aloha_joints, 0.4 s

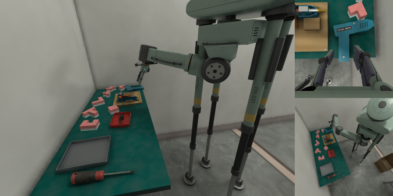R joints 69 101 101 70 99 89 -105, 163 -667 76, 34 -23 -91, -56 -83 0, 56. Torso joints 605. Base. Camera 828 260 414, -57 -72 -41, -76 65 -7
[1.205, 1.762, 1.769, 1.229, 1.732, 1.559, -1.835, 0.47, 0.605, 0.000, 0.000, 0.000]

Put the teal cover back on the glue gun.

[1.215, 1.699, 1.810, 1.223, 1.774, 1.509, -1.871, 0.47, 0.605, 0.000, 0.000, 0.000]
